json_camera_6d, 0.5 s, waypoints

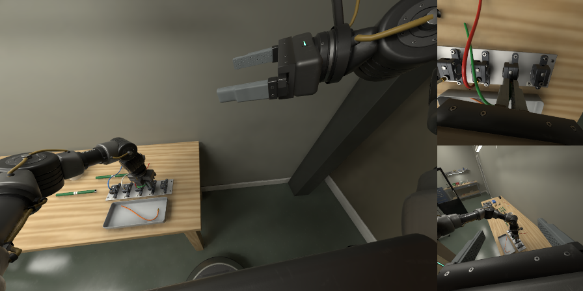R 27 -122 258, -92 0 40, 26 -75 61, 110. L -371 213 778, 0 69 72, 100 3 -3, 7. Base. Head -9 47. Camera 1629, 0 -69 -73
{"right": {"position": [0.027, -0.122, 0.258], "rotation": [-0.299, -0.663, -0.686, 0.260, -0.749, 0.610], "gripper": 0.110}, "left": {"position": [-0.371, 0.213, 0.778], "rotation": [0.048, -0.724, 0.689, 0.999, 0.033, -0.035], "gripper": 0.007}, "base": [0.000, 0.000, 0.000], "head": [-0.160, 0.814]}

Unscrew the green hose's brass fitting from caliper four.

{"right": {"position": [0.026, -0.122, 0.257], "rotation": [-0.299, -0.663, -0.686, 0.260, -0.748, 0.610], "gripper": 0.110}, "left": {"position": [-0.371, 0.212, 0.779], "rotation": [-0.926, -0.272, 0.263, 0.378, -0.674, 0.634], "gripper": 0.000}, "base": [0.000, 0.000, 0.000], "head": [-0.160, 0.814]}
